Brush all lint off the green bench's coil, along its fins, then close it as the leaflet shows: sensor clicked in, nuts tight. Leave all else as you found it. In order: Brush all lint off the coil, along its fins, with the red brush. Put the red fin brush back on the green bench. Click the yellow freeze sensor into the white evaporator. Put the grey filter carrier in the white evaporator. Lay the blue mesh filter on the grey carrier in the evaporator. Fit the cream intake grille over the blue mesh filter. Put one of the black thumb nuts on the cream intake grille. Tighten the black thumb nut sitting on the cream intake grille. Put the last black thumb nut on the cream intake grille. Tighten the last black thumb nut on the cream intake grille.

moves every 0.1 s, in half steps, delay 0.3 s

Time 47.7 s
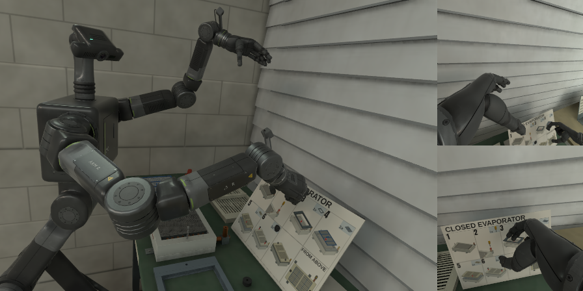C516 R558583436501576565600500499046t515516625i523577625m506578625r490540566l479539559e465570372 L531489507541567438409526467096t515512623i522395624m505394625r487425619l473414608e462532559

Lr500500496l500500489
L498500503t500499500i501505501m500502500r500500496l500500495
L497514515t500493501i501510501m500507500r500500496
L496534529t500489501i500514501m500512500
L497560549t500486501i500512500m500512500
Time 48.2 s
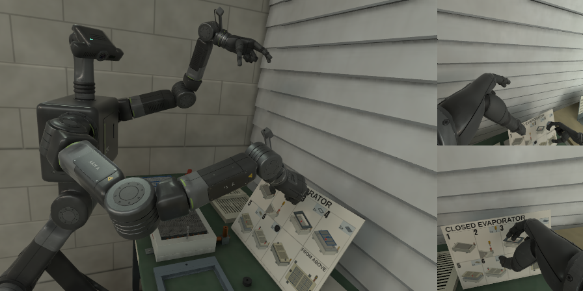C516 R558583436501576565600500499046t515516625i523577625m506578625r490540566l479539559e465570372 L531489507541567438409526467096t515512623i523395624m506394625r490460570l479462562e463532559

L499578563t500487500i500511500m500512500
L499588570t500488500i500511500m500512500
L497592572t500487500i500512500m500512500
L497592569503502502500t500494500i500505500m500512500
L498592568509506504500t500496500i500504500m500505500
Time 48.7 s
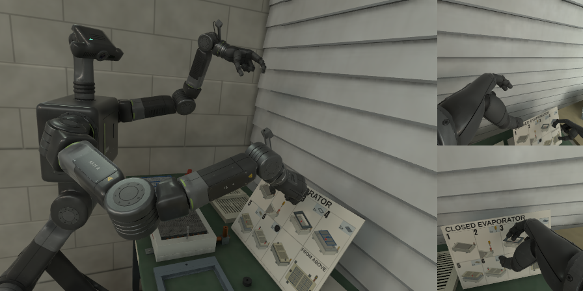C516 R558583436501576565600500499046t515516625i523577625m506578625r490540566l479539559e465570372 L532503517541567438409526467069t515495624i524414626m506410625r490460566l478461560e461547571

L500592569514508505500t500497500i500502500m500504500
L500592572515508506500t500497500
L501592570516508509500t500498500i500502500
L501592570519510508500t501488499i499507499m500507499r500499498l501499498e459538540
L500590569519510508500t500499500i500501500m500501500r500499500l501500500e458532538
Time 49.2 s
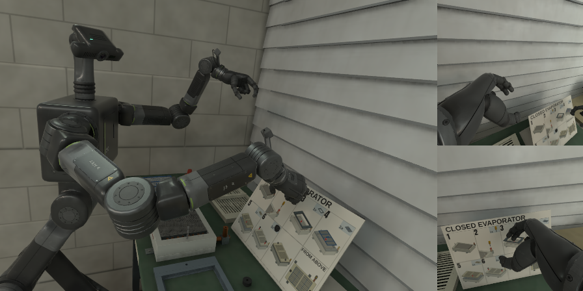C516 R558583436501576565600500499046t515516625i523577625m506578625r490540566l479539559e465570372 L532527534537572442407525472048t515485624i524423626m506423625r490460566l478461560e453565583

L500592569520510510500i500498500m500499500
L501592567520510510500t499504500r500500501l500500501
L501590567521510508500
L501592567521508508500
L499590566522508511500
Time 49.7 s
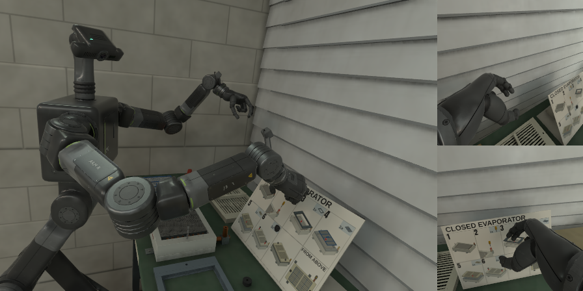C516 R558583436501576565600500499046t515516625i523577625m506578625r490540566l479539559e465570372 L532551552527583452404521484042t515482624i524425625m506425625r490459566l479461559e443574592

L499592566522508511500
L501592567523508509500
L501592567521508508500
L501590567521506508500
L500592564521506508500
